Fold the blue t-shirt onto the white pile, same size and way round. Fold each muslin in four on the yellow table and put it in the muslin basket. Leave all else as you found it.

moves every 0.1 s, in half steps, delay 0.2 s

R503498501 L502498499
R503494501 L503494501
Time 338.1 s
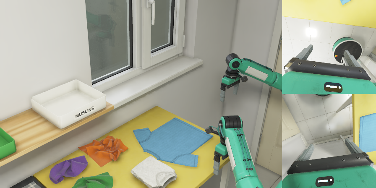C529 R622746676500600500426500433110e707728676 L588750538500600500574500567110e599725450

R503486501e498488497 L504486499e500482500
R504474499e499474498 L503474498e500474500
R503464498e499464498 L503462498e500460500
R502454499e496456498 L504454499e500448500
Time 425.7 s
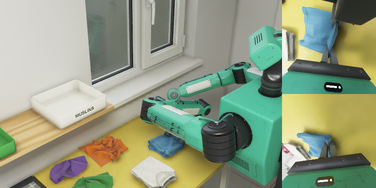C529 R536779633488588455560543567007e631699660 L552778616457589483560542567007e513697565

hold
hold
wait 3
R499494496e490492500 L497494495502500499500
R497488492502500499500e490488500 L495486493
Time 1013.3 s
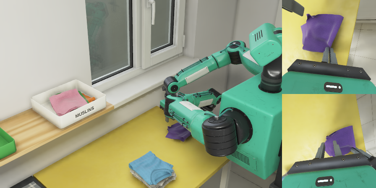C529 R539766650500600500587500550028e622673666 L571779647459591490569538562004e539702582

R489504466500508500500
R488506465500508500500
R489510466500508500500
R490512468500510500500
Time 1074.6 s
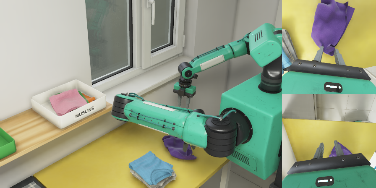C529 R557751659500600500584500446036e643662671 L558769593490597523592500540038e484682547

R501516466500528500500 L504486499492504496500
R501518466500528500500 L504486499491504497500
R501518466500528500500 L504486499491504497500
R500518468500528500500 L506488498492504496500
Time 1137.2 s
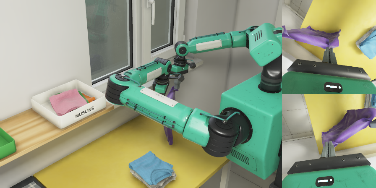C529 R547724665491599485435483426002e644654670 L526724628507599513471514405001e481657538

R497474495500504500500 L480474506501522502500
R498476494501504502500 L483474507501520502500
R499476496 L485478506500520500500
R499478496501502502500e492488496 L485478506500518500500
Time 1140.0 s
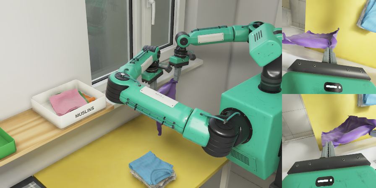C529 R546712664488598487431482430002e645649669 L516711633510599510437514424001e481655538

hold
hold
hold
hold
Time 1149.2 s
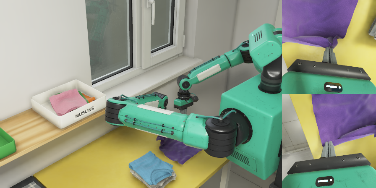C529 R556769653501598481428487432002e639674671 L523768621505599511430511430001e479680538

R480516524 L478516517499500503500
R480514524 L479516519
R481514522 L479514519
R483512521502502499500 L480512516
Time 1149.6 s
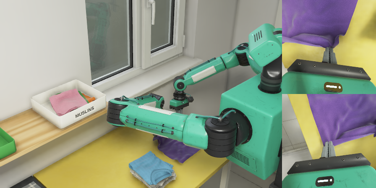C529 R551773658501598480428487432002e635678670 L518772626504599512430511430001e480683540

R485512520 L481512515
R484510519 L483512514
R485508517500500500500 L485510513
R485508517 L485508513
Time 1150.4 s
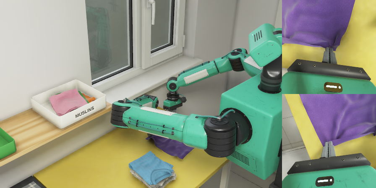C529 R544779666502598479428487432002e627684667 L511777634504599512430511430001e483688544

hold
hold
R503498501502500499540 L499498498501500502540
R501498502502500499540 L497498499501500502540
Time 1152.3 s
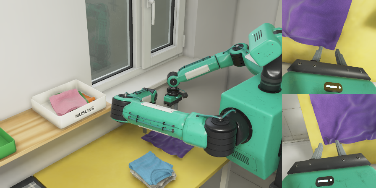C529 R544770669501599490437493423044e629676668 L509768633501600506438505421044e483682546

R508484497508472502500e500486500 L504486485497474499500
R509488496503472501500e503494501 L506490484500472500500
R511492495500470500500 L507492485500470500500
R510490493500468500500 L507490485500470500500
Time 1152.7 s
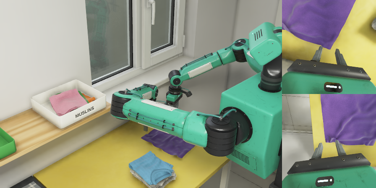C529 R546766669500600500452500412044e630671669 L509764630500600500454500411044e483678546

R510488493500468500500 L509490482500470500500
R512490492500466500500 L510492479500470500500e495490493
R513492491501466502500 L511492480500470500500
R513494491501468502500 L512494482500468500500
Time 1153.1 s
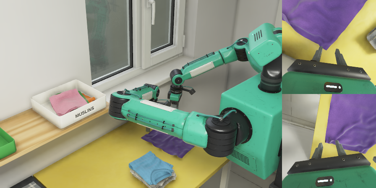C529 R548764668500600500474500403044e633670669 L511762627500600500475500403044e482678543

R512494489500468500500e503496501 L512496482500468500500
R512494489502466499500e500496500 L511496480500468500500
R513494487502466499500e503498501 L511496480500468500500
R513498487500466500500e506500501 L514498481500470500500
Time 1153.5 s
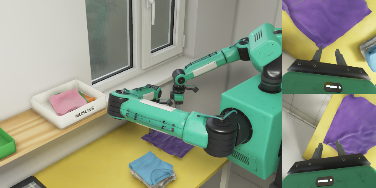C529 R550763666500600500499500400044e636669670 L513761624500600500499500400044e481675541

R514498488500468500500 L513498484500470500500
R513500491500468500500 L513500484500470500500
R512500489500468500500 L513502484500470500500
R513504487500468500500 L513504484500472500500e498502501
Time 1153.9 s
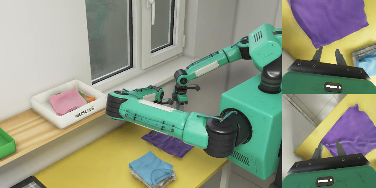C529 R553763664500600501525501403044e638668671 L516761620500600500523500403044e479675540

R513506487500470500500 L513506484500472500500e498500501
R511506488500472500500 L511506485500472500500e499502498
R512508489500472500500 L511508485500474500500e499504498
R512508489500472500500 L511508485500476500500
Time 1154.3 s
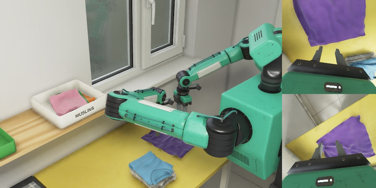C529 R555764661500600500548501412044e640669671 L518762617500600500544500410044e479675539

R511508488500474500500 L511508485500476500500
R511508488500476500500 L511508485500476500500
R511508488500476500500 L511508488500478500500
R509508489500478500500 L511508488502480499500
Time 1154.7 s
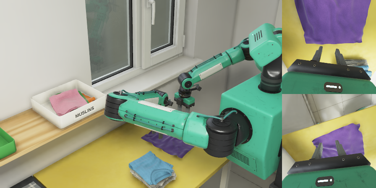C529 R558766659499600500565500424044e641670671 L521764614500600500561500421044e479675538

R508508490500480500500 L511508488502482499500
R507506493500486500500 L508506490500486500500
R504502495500494500500
hold
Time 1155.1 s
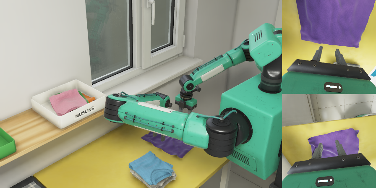C529 R560768657500600500577500437044e642671672 L523767611500600500573500431044e478677537

hold
R502502499 L502502499
R502506499e489500498 L502508499
R501512502 L503512498
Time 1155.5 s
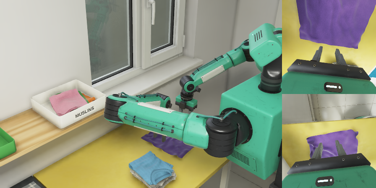C529 R560769657500600500579500439044e643672672 L523767611500600500575500433044e478677537

R501514502502498499500 L504514499500498500500
R502518499 L504518499
R502518499 L504520499
R501520502 L505520497500498500500e505512507
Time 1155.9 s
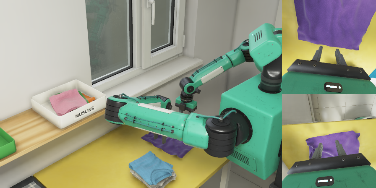C529 R560772657500600500579500439044e641672671 L524770611500600500575500434044e479679538

R501520502 L506520498e505510507
R501520502 L504520499e506512508
R503520501500498500500 L503520498501498502500
R501518502 L503518498
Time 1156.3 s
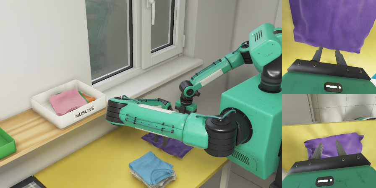C529 R560777658500600500580500439044e640675671 L525775611500600500576500435044e479681539

R501514502 L506516498
R502512499 L504512499
R502508499 L502508499500498500500
L502504499
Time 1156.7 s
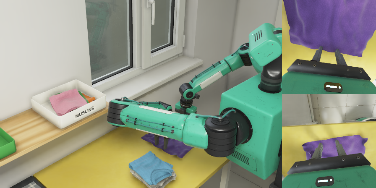C529 R561781659500600500580500440044e640677671 L525779611500600500576500436044e480684540

hold
R501498497
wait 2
R501502497 L501500497
R502504499 L501504497
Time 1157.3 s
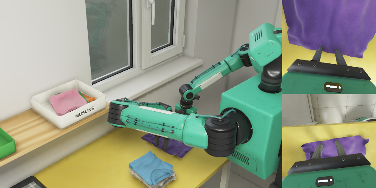C529 R561782659500600500580500440044e639678671 L526781612500600500577500436044e481685541

R502504499 L501506497
R502504499 L502504499
hold
hold
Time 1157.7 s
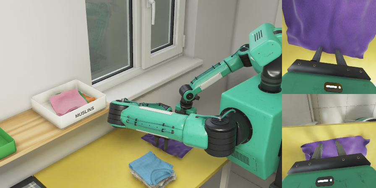C529 R561783659500600500580500440044e639679671 L526781611500600500577500436044e481686541

L499502498
hold
R501504497500500500497 L501502497500500500497
R501504497500500500508 L501502497500500500496
R502504499500500500497
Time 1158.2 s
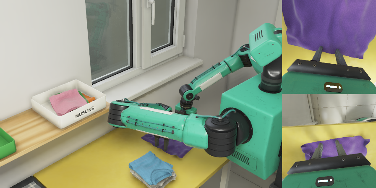C529 R561783659500600500580500440044e639679671 L526781611500600500577500436044e481686541

L499502498500500500497
R502504499500500500497
L499502498501500502497
R502504499500500500497
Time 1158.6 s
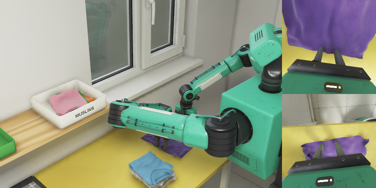C529 R561783659500600500580500440036e639679671 L526781611500600500577500436037e481686541

L499502498500500500497
R502504499500500500497
L499502498500500500497
R502504499500500500497
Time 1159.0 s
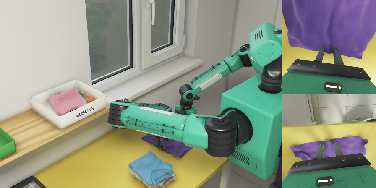C529 R561783659500600500580500440030e639679671 L526781611500600500577500436032e481686541

L502502499500500500497
R502504499500500500497
L501502497501500502497
R502504499500500500497
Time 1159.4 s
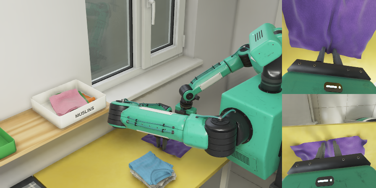C529 R561783659500600500580500440024e639679671 L526781611500600500577500436026e481686541

L499502498500500500497
R501504497500502500497
L499502498500500500497
R502504499500500500497
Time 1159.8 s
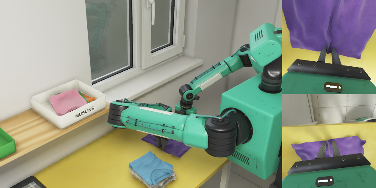C529 R561783659500600500580500440018e639679671 L526781611500600500577500436020e481686541

L501502497500500500497
R502504499500500500497
L499502498500498500497
R503504498500500500497
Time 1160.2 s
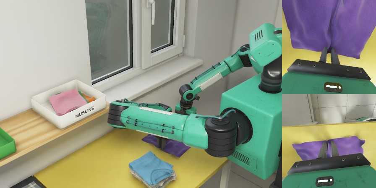C529 R560783659500600500580500440013e639679671 L526781611500600500577500436014e481686541

L501502497500500500497
R502504499500500500497
L501502497500500500497
R503504498500500500497
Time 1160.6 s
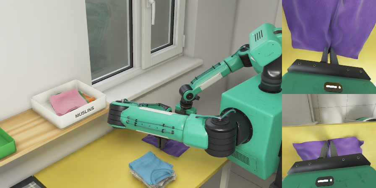C529 R560783659500600500580500440005e639679671 L526781611500600500577500436008e481686540

hold
hold
hold
L502502499498500501496
R502504496500500500508
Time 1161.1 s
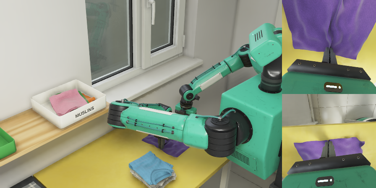C529 R560783659500600500580501440002e639679671 L526781611500600500577500436002e481686540

hold
L499502498500500500508
R502504499
hold
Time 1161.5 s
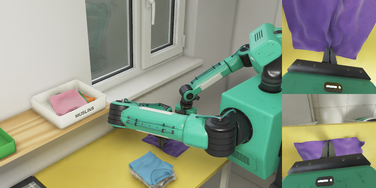C529 R560783659500600501580501440002e639679671 L526781611500600500577500436002e481686541

hold
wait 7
R503504498500500500490 L501502497500500500490
hold
hold
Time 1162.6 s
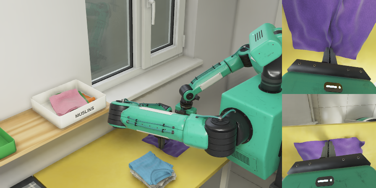C529 R560783659500600500580501440002e639679671 L526781611500600500577500436002e481686541

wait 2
R503500501 L499498496500498500500
R506496501 L498494494500496500500
R504490502 L497488495501496502500
R504484502 L498482494501496502500
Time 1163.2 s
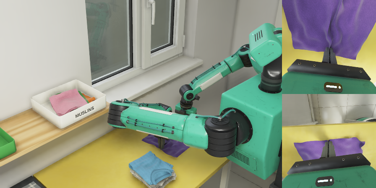C529 R561783659500600500580501440002e640679671 L526781611500600500577500436002e481686540

R503480501 L498480494500496500500
R500478500 L498480497
R498476501 L499476498e499482503
R500474500e496486501 L499474498500498500500
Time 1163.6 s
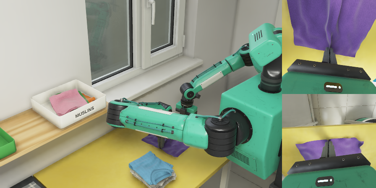C529 R561780660500600500580500440002e641678671 L525778610500600500579500439002e480684539

R500472500e498482501 L499470498
R499468498e499484498 L497468499
R499468498e500486500 L498468501
R498466501 L498468501500498500500
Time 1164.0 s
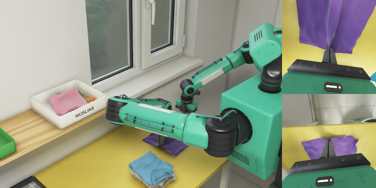C529 R561774660499600500580501440002e642674672 L524773610500600500580500439002e479679539

R497464502 L497466502
R498466501500502500500 L496468501500500500500
R498464501 L494464502500502500500
R496462501500504500500 L492462503500504500500
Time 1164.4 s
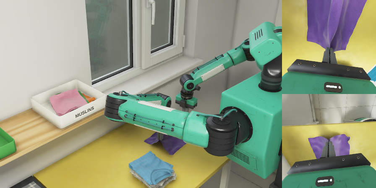C529 R560767661500600500580500440002e643670672 L524766611500600500580500440002e478675538

R494462502 L489462505
R494462502500504500500 L487462506500504500500
R494462502e495478496 L486464507
R492462503500504500500e492478496 L482464510500504500500
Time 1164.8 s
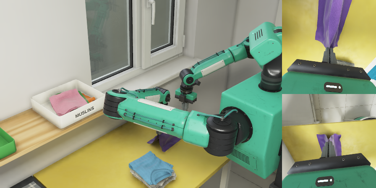C529 R559760661499600500579501438002e645667672 L522758612500600500579500438002e478672536

R489466502 L482466510
R491468504502504499500 L482466512500502500500
R491472504502504499500 L484472511500504500500
R491474504500504500500 L482476512501504502500
